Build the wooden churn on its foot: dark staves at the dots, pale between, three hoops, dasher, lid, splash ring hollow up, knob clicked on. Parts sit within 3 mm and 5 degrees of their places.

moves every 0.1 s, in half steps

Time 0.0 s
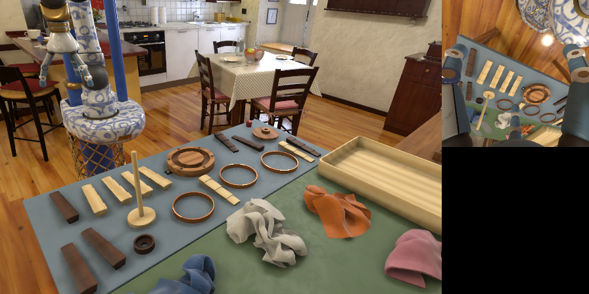C529 R376567482500600501579500561142t500418647i571541647m429541647e359501562

Rt500501500i499499500m501499500
Rt500503500i494497501m506497501
Rt500522506i478487506
Rt500527507i478487506m506496501
Rt500525505i478487504m506496501
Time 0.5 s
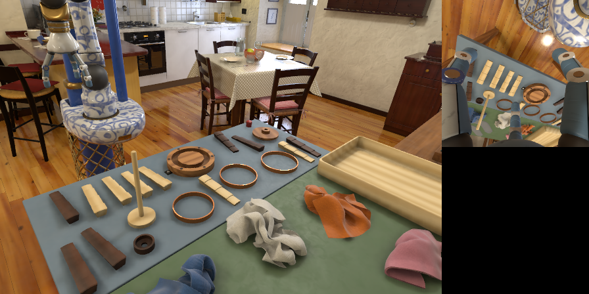C529 R376567482500600500579500561119t500436652i555532651m435538648e359501562

Rt500515501i483491501m506496500
Rt500509499i488493499m506497500
Rt500508498i491495498m506497499
Rt500509498i493496498m506497499
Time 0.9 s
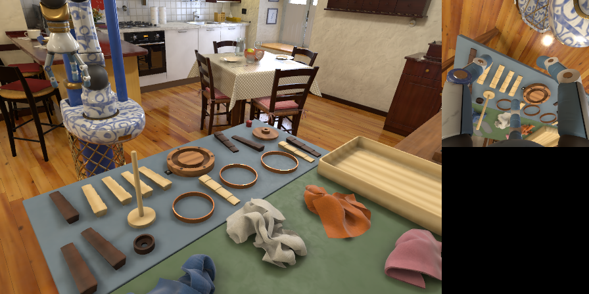C529 R376567482500600500579500561088t500453652i538522652m443533648e359501562

Rt500511496i493496497m506496499
Rt500512495i494496497m505497499
Rt500509496i494497496
hold
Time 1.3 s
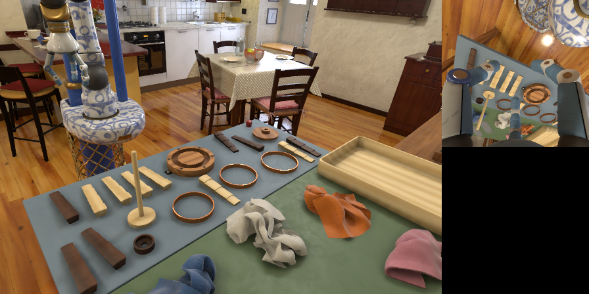C529 R376567482500600500579500561068t500467647i530517648m449529647e359501562

Ri498499499
R498506499500512500500
R498516499500528500500
R497528497500550500500
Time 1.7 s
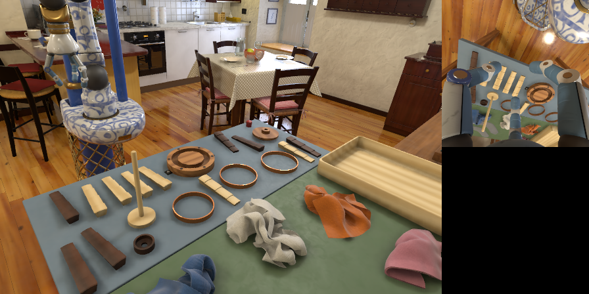C529 R376568482500600500583500556065t500468647i528516647m450529647e359501562

R495536496498568499500
R493542495499576497500
R493544497499580497500
R493544495498582499500
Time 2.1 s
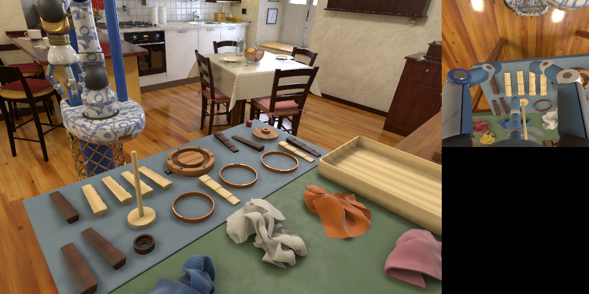C529 R374577481501600500600499510065t500468647i528516647m450529647e360501561

R495544496498582499500
R494544498500582500500
R493546497500582500500
R493546495498584499500
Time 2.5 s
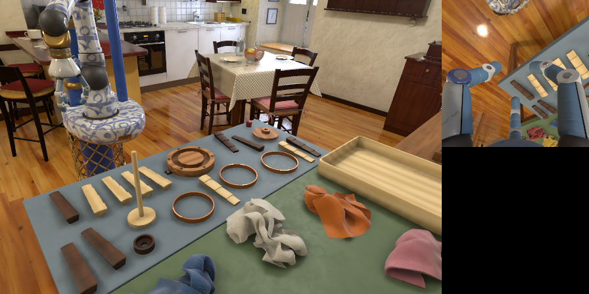C529 R373588480500600499583500444065t500468647i528516647m450529647e362501558

R493544495498582499500
R493544497498582499500
R493544495497582501500
R495544496499582502500
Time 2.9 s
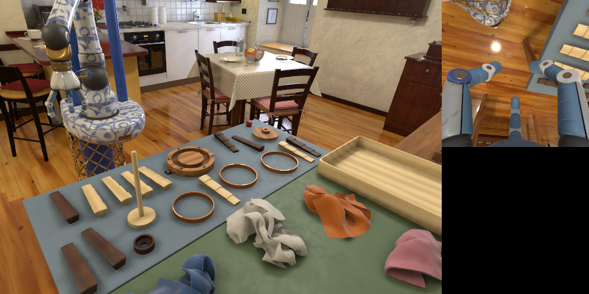C529 R371596480499600498542499409065t500468647i528516647m450529647e363501555

R495544496500582500500
R493544495498582499500
R493544497497582501500
R493544497499582502500
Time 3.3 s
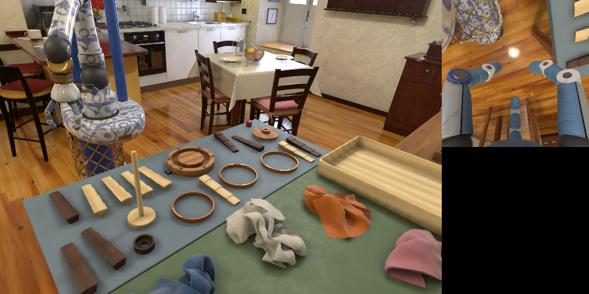C529 R370607479497600499474498403065t500468647i528516647m450529647e365501548

R493544495500582500500
R493544495500582500500
R493544495500582500500
R493544495499580502500
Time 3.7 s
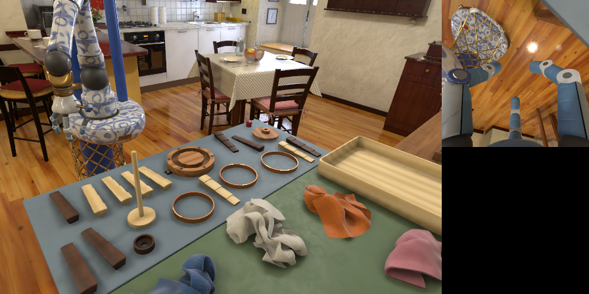C529 R368617478496600502423498436065t500468647i528516647m450529647e366502540

R495542496499576502500
R495534496500564500500
R496526499500548500500
R498514499500528500500
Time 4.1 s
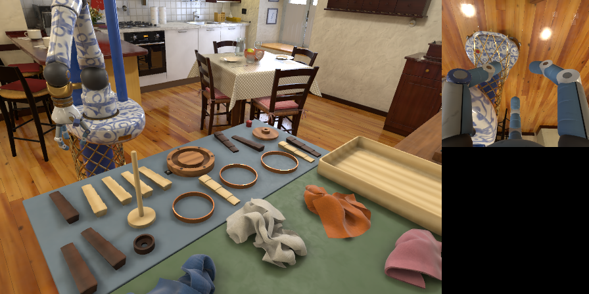C529 R367625477496600504402497478065t500468647i528516647m450529647e368504532

hold
R500500500
hold
hold
B503498500
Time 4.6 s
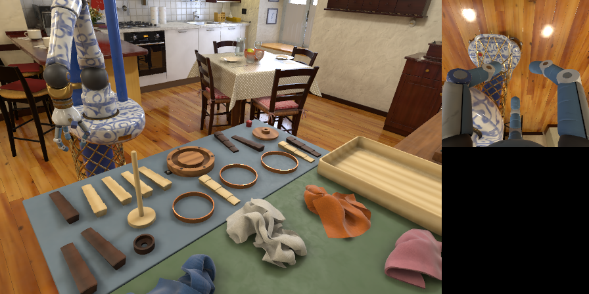C529 R367625477497600504402497483065t500468647i528516647m450529647e368504532

B509494501
B518488503
B526483504
B534478505
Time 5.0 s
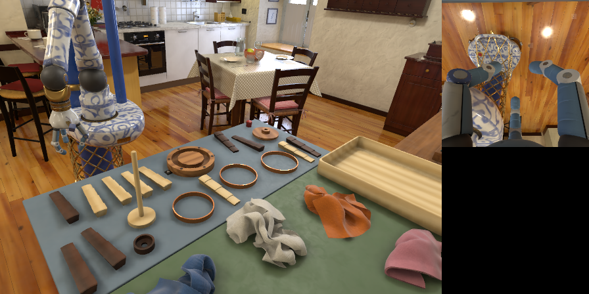C529 R369625469497600504402497482065t500468647i528516647m450529647e369504524

B540474506
B543471506
B544471506
B544471506
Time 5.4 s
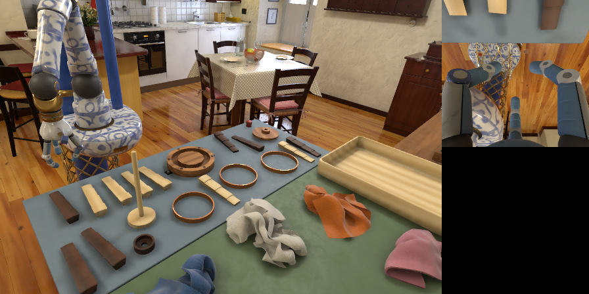C529 R372625448497600504402497480065t500468647i528516647m450529647e371504503

B542472506
B538475506
B532480505
B525484503
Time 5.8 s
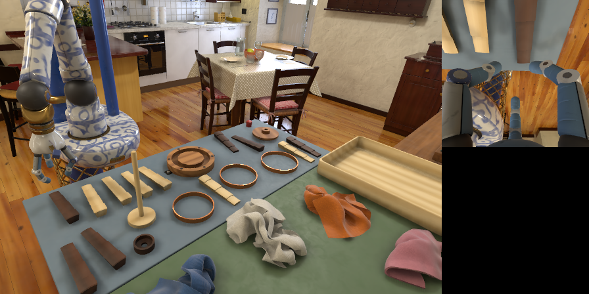C529 R376625428497600504402497479065t500468647i528516647m450529647e374504483

B516489502
hold
hold
hold
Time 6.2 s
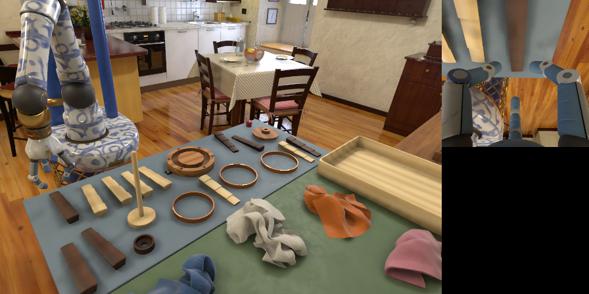C529 R377625424497600504402497478065t500468647i528516647m450529647e375504478

hold
hold
hold
R498524499
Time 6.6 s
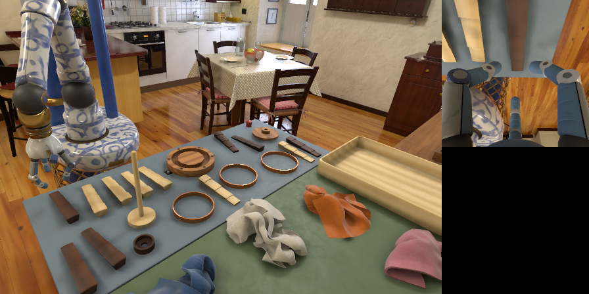C529 R377625424497600504402497478065t500468647i528516647m450529647e375504478

R494548498
R494552498
R496544500
R497526501
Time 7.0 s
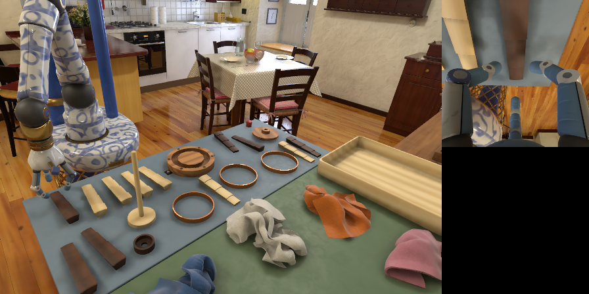C529 R376635424496600504402497478065t500468647i528516647m450529647e377507470

hold
hold
hold
R497512501500498500500
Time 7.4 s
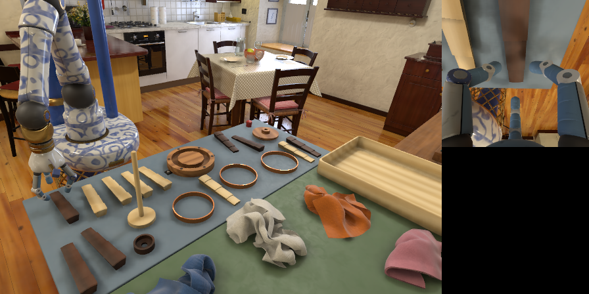C529 R376637424497600504402497478065t500468647i528516647m450529647e377508469

R494526504500494500500
R495528502
R497522501
R500514500
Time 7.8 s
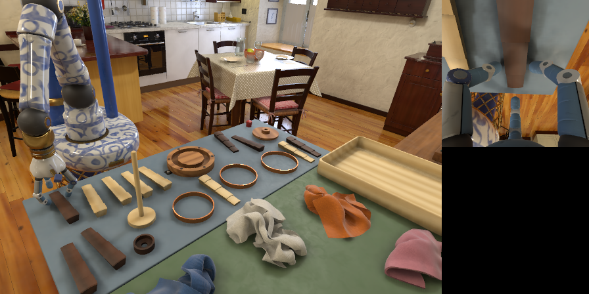C529 R375642424496600504403498476065t500468647i528516647m450529647e377510465

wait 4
R500500500
hold
hold
R500502500
hold
R500502500
hold
Ri501500500
hold
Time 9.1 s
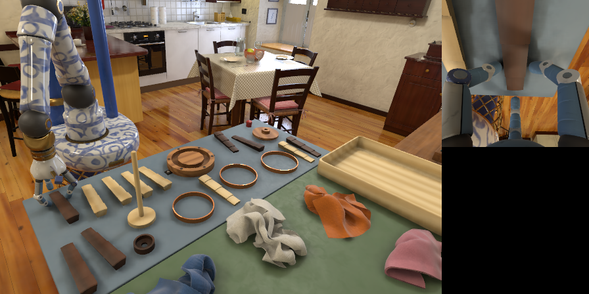C529 R375643424496600503403497476065t500468647i527516647m450529647e377510464

hold
R500500500i502500500
R500498500
Ri502499500
Ri500499500
Ri499500500
hold
Rt500507500i492497500
hold
Rt500506500i494497500
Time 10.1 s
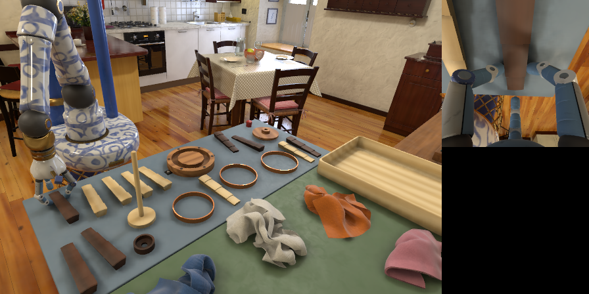C529 R375643424496600504403497476058t500474647i523514647m450529647e377510464

hold
Rt500503500i497498500
Rt500504500i496497500
Rt500505499i495496499
Rt500505499i495494498
Rt500505498i494493497
Ri494492496
hold
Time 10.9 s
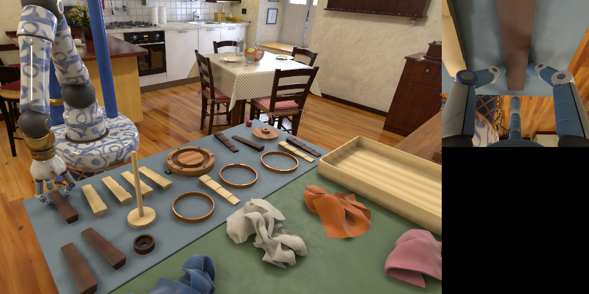C529 R375643424496600504403497476055t500476647i521513647m450529647e377510464

hold
hold
R500486500498500499500
R503472499497500497500
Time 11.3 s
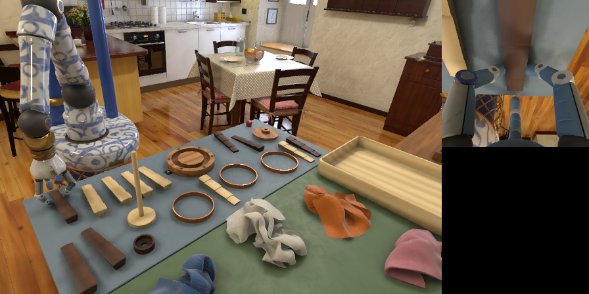C529 R375642424497600503403498476055t500475647i521513646m450529647e377509465

R503462497492500493500
R507456494489500489500
R511452489484498485500
R514452486481500482500
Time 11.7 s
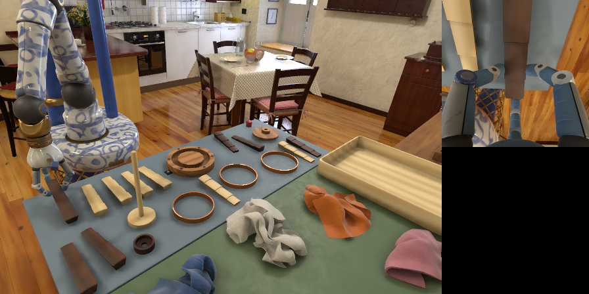C529 R376634423503600497403502475055t500475647i520513646m450529647e373505475

R518454481480500480500
R523458479480500480500
R525464473485500484500
R525470473489500489500
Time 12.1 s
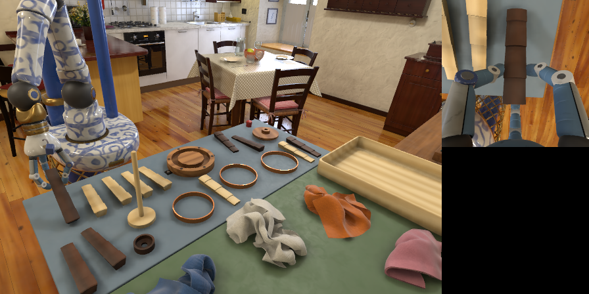C529 R382624417517597482404512475055t500475647i520512646m450529647e371503484

R527474474500498500500
R527476474513500511500
R531476469523500519500
R532476465527500525500
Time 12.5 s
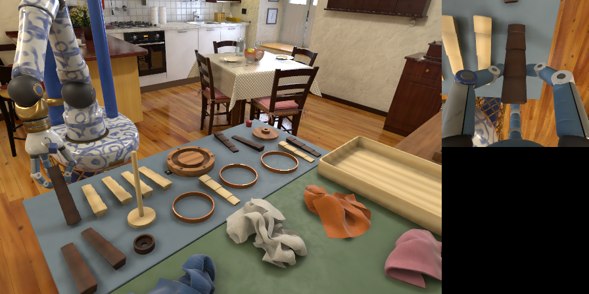C529 R387618411511599489404508475054t500476647i520512646m450529647e373504481

R532478465528500528500
R532482467528500528500
R532486467526500527500
R532490467524500526500
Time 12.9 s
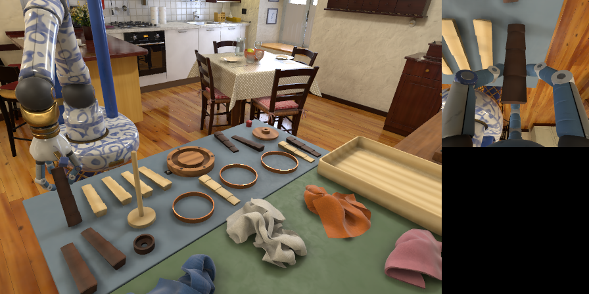C529 R393615406494600507403495475054t500476647i520512646m450529647e381509466

R528496470523500524500
R524500475522500521500
R514502486513500511500
R506502496505500504500
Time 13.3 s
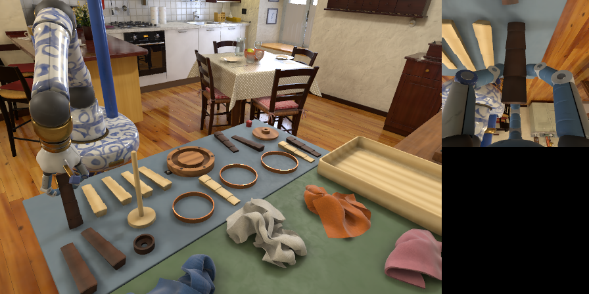C529 R399614400477594524405483473054t500476647i520512646m450529647e389518455

hold
hold
Rt500489500i509505500m508495500
Rt500481499i512507499m510495500
